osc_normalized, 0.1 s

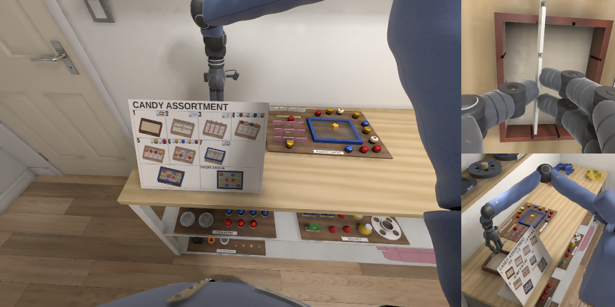R 787 134 101, -10 -1 -99, -99 -9 11, 0, tips 0 -10 175, 15 9 177, -15 9 177. Base. Camera 135 7 554, 66 8 -75, 11 -99 0

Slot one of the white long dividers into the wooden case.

[-0.014, 0.092, -0.012, -0.008, 0.003, 0.013, 1.00, 0.000, 0.000, 0.000, 0.000, 0.000, 0.000, 0.000, 0.000, 0.000, 0.000, 0.000, 0.000]
